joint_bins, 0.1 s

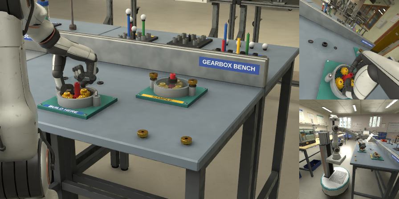R joints -43 -5 118 -61 64 68, 501 255 49, 6 -1 -100, 95 -32 6, 11, tips 24 44 154, 25 89 156, 9 63 97, -14 58 87, -31 57 78. Torso joints 328. Base. Camera -458 -687 536, 76 53 -36, 57 -82 0

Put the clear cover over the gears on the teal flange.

128 127 126 129 131 124 32 127 124 128 127 132 128 127 128 129 128 129 129 128 128 128 128 128 128 128
